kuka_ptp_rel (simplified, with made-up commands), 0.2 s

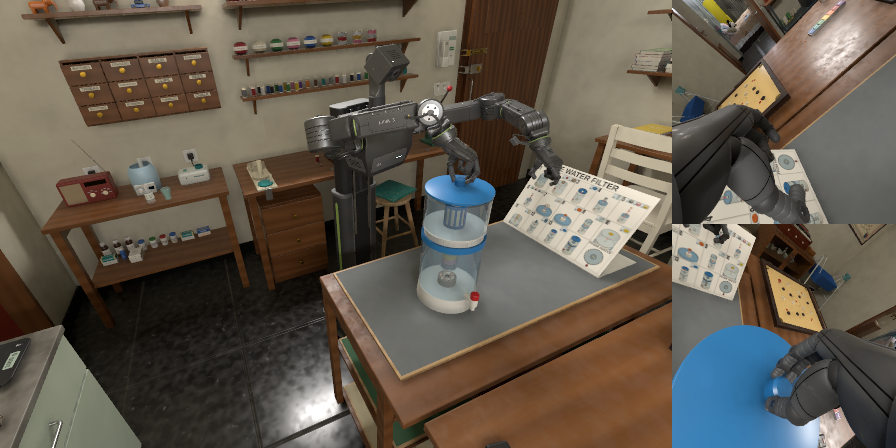R joints 124 47 -105 94 101 -64 14, 570 -180 1182, 4 -5 -100, 85 53 0, 19, tips 11 22 104, 20 51 105, 4 55 105, -8 36 47, -18 35 43. L joints 105 47 -101 87 83 -57 30, 632 211 1064, 0 -1 -100, -97 26 0, 34, tips 13 -7 93, 13 -71 93, 5 -37 62, -8 -34 56, -18 -33 50. Torso joints 722. Base. Camera 1044 -946 1570, -70 50 -52, 61 79 -7

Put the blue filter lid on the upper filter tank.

R: PTP_REL {A1 -0.32, A2 0.07, A3 -0.11, A4 0.26, A5 -0.34, A6 0.37, A7 0.21}
R: GRIP(3.5)
L: GRIP(34.4)
